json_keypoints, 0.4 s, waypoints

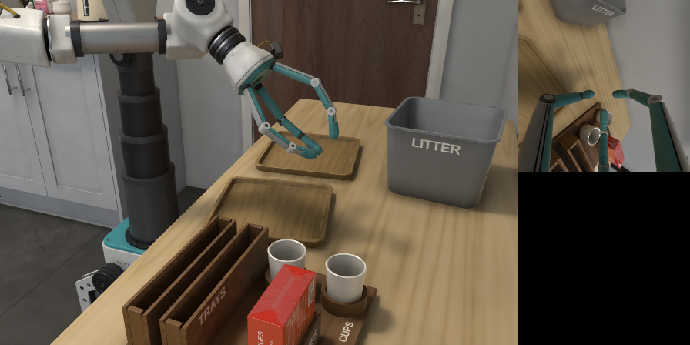R 650 -449 181, 76 -11 -64, 37 -73 57, 41, tips 0 -28 199, 23 13 199, -22 13 199. Base. Camera 834 -1175 497, -33 83 -44, 93 36 -1
{"arm": {"points": [558.5, -436.0, 257.6, 638.3, -427.1, 163.4, 660.9, -471.6, 197.8], "thumb": [0.0, -27.9, 199.2], "index": [22.8, 13.2, 199.2], "middle": [-22.4, 13.0, 199.2]}, "base": [0.0, 0.0, 0.000]}

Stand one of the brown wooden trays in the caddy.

{"arm": {"points": [596.2, -327.8, 281.9, 631.4, -326.1, 164.3, 666.3, -357.2, 185.5], "thumb": [0.0, -21.1, 198.6], "index": [17.7, 10.1, 198.1], "middle": [-17.9, 10.2, 198.1]}, "base": [0.1, -0.1, 0.000]}
